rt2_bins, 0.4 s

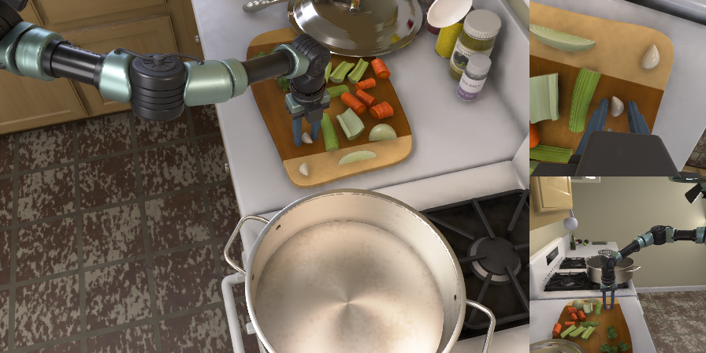R 469 321 22, 1 0 -100, -58 -81 0, 28. Camera 804 -307 971, -32 44 -84, 84 53 -4

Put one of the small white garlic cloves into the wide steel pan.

0 128 128 127 128 128 128 184
